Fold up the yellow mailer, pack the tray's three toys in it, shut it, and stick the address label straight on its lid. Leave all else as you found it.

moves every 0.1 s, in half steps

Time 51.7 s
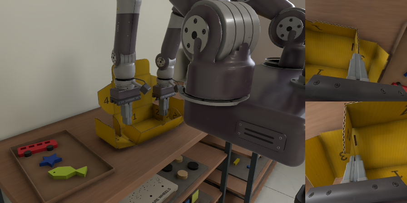C520 R511595481498600502428500430002e537476462 L475584436500600500427500432000e491464412

R507514495 L479518525
L475522527
R507512495 L480524524
L486520518
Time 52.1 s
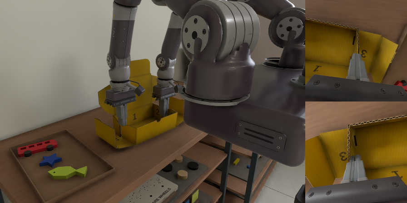C520 R511595481498600502428500430002e537476461 L470587441501600500427500432000e488470414

R505510497495502496511 L488516514
R505504497 L491514509
R501496502495502496524
R500484510498502497500
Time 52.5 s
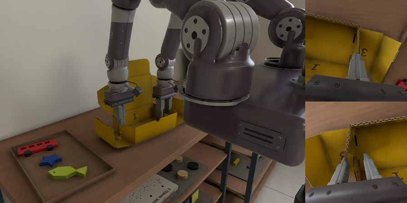C520 R512595481500600500428500431037e537477462 L469589443500600500427500432000e488471415

R502482513499504498504
R506494505
R511508495
R512526489
